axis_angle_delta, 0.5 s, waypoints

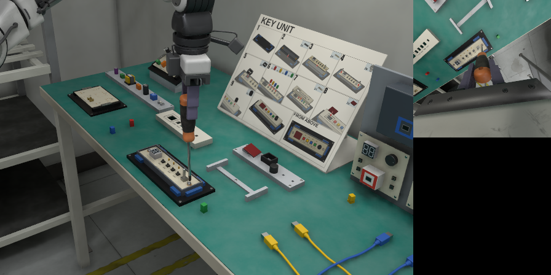R 566 -259 203, -2 0 -100, -37 -93 0, 31. Base. Camera 101 -936 602, 52 70 -49, 81 -59 2

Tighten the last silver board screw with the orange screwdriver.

position: 0.0 0.0 -0.4; rotation: 0.00 0.00 1.00 53.7; gripper: 2.2
base: 0.0 0.0 0.0
